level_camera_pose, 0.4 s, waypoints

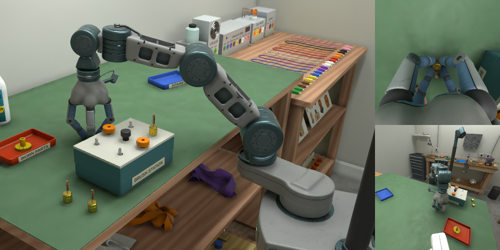R -239 574 1105, 0 100 0, 19 0 -98, 19, tips 0 -20 158, 19 0 157, 0 18 158, -20 0 157. Base. Camera 1653, 2 44 90, 100 -5 0
R440643526500600500519500402019t500500500i500500500m500500500r500500500 B500500500

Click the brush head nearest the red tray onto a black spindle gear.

R440643526499600500519501402000t500511495i485500494m500485493r514500493
